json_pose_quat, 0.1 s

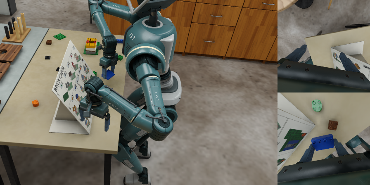R 237 -37 831, 0 2 -100, -53 -85 -1, 63. L 249 419 898, -1 0 -100, 92 -40 -1, 110. Base. Camera 117 1258 1802, -4 -76 -64, -99 -3 10
{"right": {"position": [0.237, -0.037, 0.831], "rotation": [0.007, -0.961, 0.275, 0.004], "gripper": 0.063}, "left": {"position": [0.249, 0.419, 0.898], "rotation": [0.003, -0.836, -0.548, 0.003], "gripper": 0.110}, "base": [0.000, 0.000, 0.000]}

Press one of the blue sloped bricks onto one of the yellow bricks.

{"right": {"position": [0.264, -0.091, 0.846], "rotation": [0.001, -0.935, 0.354, 0.003], "gripper": 0.053}, "left": {"rotation": [0.003, -0.836, -0.548, 0.002]}}
